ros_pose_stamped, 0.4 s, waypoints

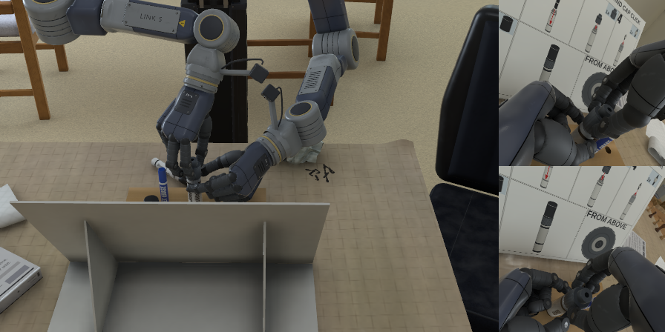R 544 -9 996, 0 1 -100, 85 -52 -1, 19, tips 15 30 124, 24 64 125, 6 64 124, -10 43 56, -22 41 51. L 544 -7 962, -1 -95 -31, -100 1 1, 9, tips 15 -30 124, 16 -63 126, 6 -44 68, -10 -41 60, -21 -41 55. Base. Camera 1465 98 1691, -80 -1 -60, 0 100 -1
right_pose: {position: {x: 0.5440, y: -0.0085, z: 0.9960}, orientation: {x: -0.872, y: -0.489, z: -0.001, w: 0.004}}
right_gripper: {position: 0.0191}
right_thumb: {thumb_x: 0.0154, thumb_y: 0.0300, thumb_z: 0.1237}
right_index: {index_x: 0.0240, index_y: 0.0641, index_z: 0.1252}
right_middle: {middle_x: 0.0056, middle_y: 0.0642, middle_z: 0.1242}
right_ring: {ring_x: -0.0101, ring_y: 0.0426, ring_z: 0.0557}
right_little: {little_x: -0.0218, little_y: 0.0414, little_z: 0.0510}
left_pose: {position: {x: 0.5444, y: -0.0067, z: 0.9616}, orientation: {x: 0.571, y: -0.574, z: 0.410, w: 0.420}}
left_gripper: {position: 0.0085}
left_thumb: {thumb_x: 0.0155, thumb_y: -0.0301, thumb_z: 0.1242}
left_index: {index_x: 0.0156, index_y: -0.0633, index_z: 0.1261}
left_middle: {middle_x: 0.0064, middle_y: -0.0440, middle_z: 0.0682}
left_ring: {ring_x: -0.0100, ring_y: -0.0406, ring_z: 0.0604}
left_little: {little_x: -0.0211, little_y: -0.0405, little_z: 0.0548}
base: {forward: 0.0000, left: 0.0000, turn_left: 0.000}

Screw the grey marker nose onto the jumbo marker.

right_pose: {position: {x: 0.5436, y: -0.0087, z: 0.9954}, orientation: {x: -0.992, y: -0.130, z: 0.002, w: 0.001}}
right_gripper: {position: 0.0035}
right_thumb: {thumb_x: 0.0179, thumb_y: 0.0485, thumb_z: 0.1176}
right_index: {index_x: 0.0222, index_y: 0.0534, index_z: 0.1221}
right_middle: {middle_x: 0.0056, middle_y: 0.0578, middle_z: 0.1225}
right_ring: {ring_x: -0.0106, ring_y: 0.0421, ring_z: 0.0556}
right_little: {little_x: -0.0211, little_y: 0.0406, little_z: 0.0514}
left_pose: {position: {x: 0.5442, y: -0.0055, z: 0.9619}, orientation: {x: 0.568, y: -0.577, z: 0.409, w: 0.421}}
left_gripper: {position: 0.0000}
left_thumb: {thumb_x: 0.0144, thumb_y: -0.0317, thumb_z: 0.1231}
left_index: {index_x: 0.0163, index_y: -0.0565, index_z: 0.1242}
left_middle: {middle_x: 0.0064, middle_y: -0.0439, middle_z: 0.0671}
left_ring: {ring_x: -0.0101, ring_y: -0.0408, ring_z: 0.0590}
left_little: {little_x: -0.0204, little_y: -0.0410, little_z: 0.0535}
base: {forward: -0.0003, left: 0.0001, turn_left: 0.000}
